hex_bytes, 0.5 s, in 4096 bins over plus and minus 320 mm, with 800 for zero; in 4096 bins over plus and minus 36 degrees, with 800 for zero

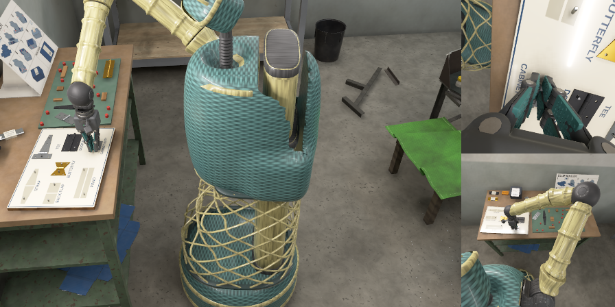R -519 1171 1354, 0 100 0, -100 0 -1, 8. Base. Camera 1208, 0 67 74, 100 0 0

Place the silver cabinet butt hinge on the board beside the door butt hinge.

7FE8027C9800800800D13800800800
